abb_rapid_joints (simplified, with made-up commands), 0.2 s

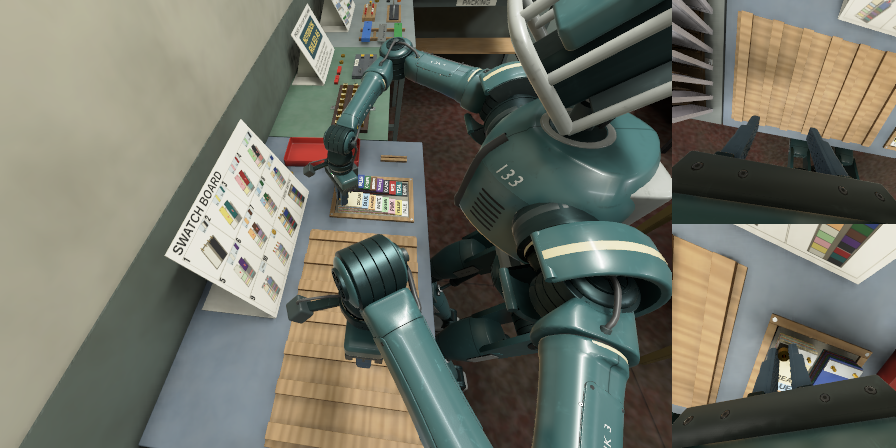R joints 93 41 -105 110 -93 77 -146, 422 -156 852, 0 0 -100, 56 -83 1, 15. L joints 94 72 -69 127 -73 109 57, 329 290 1031, -1 0 -100, -1 -100 0, 66. Torso joints 346. Base. Camera 331 442 1515, 12 -60 -79, -99 -12 -5
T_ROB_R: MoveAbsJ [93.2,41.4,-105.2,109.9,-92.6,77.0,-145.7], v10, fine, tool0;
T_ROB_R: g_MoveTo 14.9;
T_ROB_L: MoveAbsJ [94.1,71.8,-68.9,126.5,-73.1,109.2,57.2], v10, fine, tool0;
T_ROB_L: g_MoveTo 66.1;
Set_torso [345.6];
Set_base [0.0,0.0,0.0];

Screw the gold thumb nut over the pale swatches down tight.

T_ROB_R: MoveAbsJ [93.9,41.3,-105.7,109.9,-91.9,77.0,-117.4], v20, fine, tool0;
T_ROB_R: g_MoveTo 9.6;
T_ROB_L: MoveAbsJ [94.4,71.7,-68.7,126.3,-72.8,109.5,57.4], v10, fine, tool0;
Set_torso [343.2];
Set_base [0.0,-0.1,0.0];
